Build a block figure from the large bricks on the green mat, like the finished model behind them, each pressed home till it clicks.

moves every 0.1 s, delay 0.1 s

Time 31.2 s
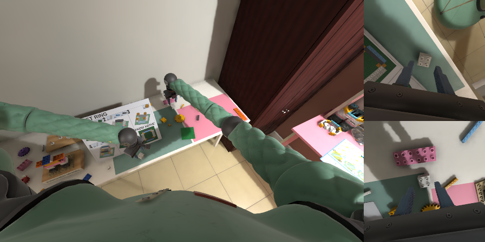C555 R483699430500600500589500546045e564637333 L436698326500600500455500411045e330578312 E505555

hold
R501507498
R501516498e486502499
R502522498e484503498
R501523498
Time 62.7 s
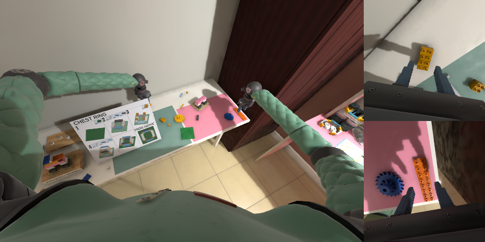C555 R614701412500600500590500543045e648632291 L429698430500600500588500453045e359581343 E505555

hold
hold
hold
L501507500
L501516501e516511508
L501523500
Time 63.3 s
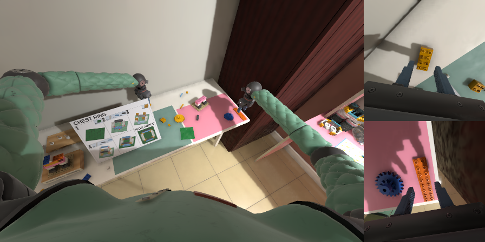C555 R614701413500600500590500543045e648633291 L430699430500600500588500453045e359582343 E505555

L500522500
L500517499
L500509499501500500460
L500504498501500500460
L500500499500500500460
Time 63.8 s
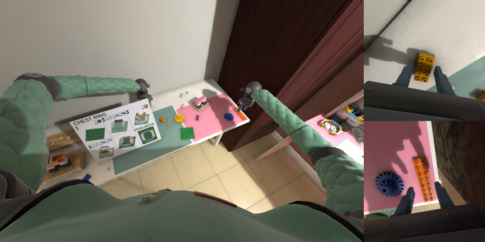C556 R613702412500600500590500543045e648633291 L430710430500600500588500453045e363587344 E505555

L500498499500500500461
hold
hold
L500497500
L500491499
